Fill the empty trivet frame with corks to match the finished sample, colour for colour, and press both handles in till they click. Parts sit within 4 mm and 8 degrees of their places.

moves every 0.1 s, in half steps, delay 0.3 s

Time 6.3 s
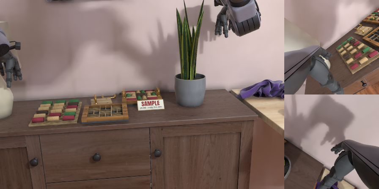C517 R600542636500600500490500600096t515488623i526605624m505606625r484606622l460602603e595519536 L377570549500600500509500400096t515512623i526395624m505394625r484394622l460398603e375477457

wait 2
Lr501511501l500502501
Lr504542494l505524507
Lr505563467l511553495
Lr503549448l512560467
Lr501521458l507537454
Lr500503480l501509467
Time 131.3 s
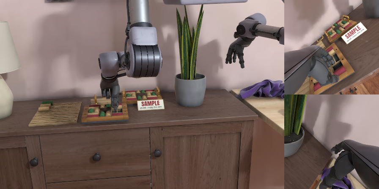C517 R614575621499600500471500596096t515488623i526605624m505606625r484606622l460602603e657531525 L472604567501599490510490401037t515480625i523428626m505428625r488459561l473461556e503540475

L395484535504500501500r500500501
L395492535
L394496536503500500500
L395502538504500501500
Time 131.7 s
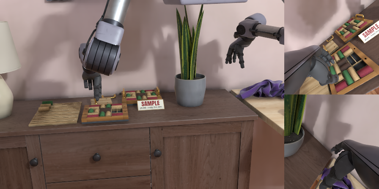C517 R614575621498600500471500596096t515488623i526605624m505606625r484606622l460602603e657531525 L451596574500600492510492401036t515479625i523428626m505428625r489460565l473463559e472535476

L395506538504500501500
L397512536504500501500
L398516535504500501500
L398524535504500501500
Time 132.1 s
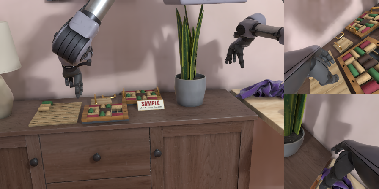C517 R614575621498600500471500596096t515488623i526605624m505606625r484606622l460602603e657531525 L430595581501600494510494401036t515479625i523428626m505428625r489460566l473463559e452528483

L401530534
L404540534503500503500
L412546531503500503500
L434548523503500503500
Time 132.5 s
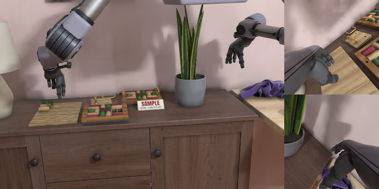C517 R614575621499600500471500596096t515488623i526605624m505606625r484606622l460602603e657531525 L406599589501600498509498400036t515479625i523428626m505428625r489460566l473463559e444529500

L460540513
L482524506
L496510502
hold
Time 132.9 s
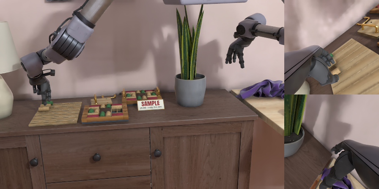C517 R614575621499600500471500596096t515488623i526605624m505606625r484606622l460602603e657531524 L390607594501600500509500400036t515479625i523428626m505428625r489460566l473463559e443531515

hold
L500514500500502500500t500497500i500503500m500502500
L498528499t500494500i499506500m500505500
L500526500m500505500
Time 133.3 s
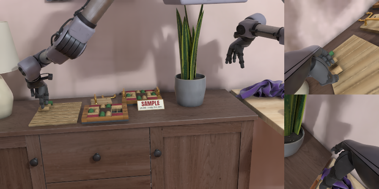C517 R614575621499600500471500596096t515488623i526605624m505606625r484606622l460602603e657531525 L388610595500600500509500400036t515479625i523428626m505428625r489460566l473463559e443531520

L500516500t500495500i499506500m500505500
Lt500495500i499506500m500505500
Lt500495500i499506500m500504501
Lt500495500i499507500m500503501
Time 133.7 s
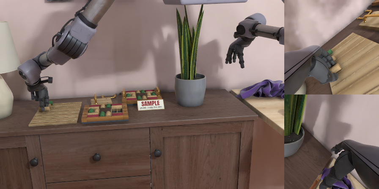C517 R614575621499600500471500596096t515488623i526605624m505606625r484606622l460602603e657531525 L388614595500600500508500400027t515474625i522433626m505433625r489460566l473463559e444532524

Lt500497499i500502499m500499500
L503504497t500492497i500503498m500501498r500500498l500500499
Lt501488496i500505498m500503498r500500497l500500497
Lt501488497r500500497
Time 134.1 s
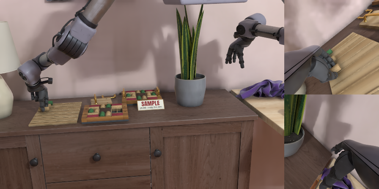C517 R614575621499600500471500596096t515488623i526605624m505606625r484606622l460602603e657531525 L387614595500600500508500400018t515471625i522438626m505439625r489460566l473463559e444532524

Li499507498r500500497l500500497
L501500498r500500497l500500498
L501494498m500505498r500500497l500500498
L505474497r500500497l500499498
